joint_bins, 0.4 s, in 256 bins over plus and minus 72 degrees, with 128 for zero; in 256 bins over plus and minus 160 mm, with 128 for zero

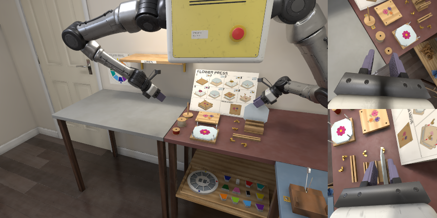R joints 0 38 -17 92 -99 66 -75, 403 -272 143, 13 70 -70, 97 -22 -5, 28. L joints 48 79 -117 133 -32 -23 -102, 242 266 228, 45 -54 -71, -77 -64 0, 40. Torso joints 662. Base. Camera -744 14 633, 88 21 -43, 21 -98 -5

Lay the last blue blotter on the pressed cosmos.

128 128 128 128 128 128 128 1 128 128 128 128 128 128 128 108 128 128 128 128
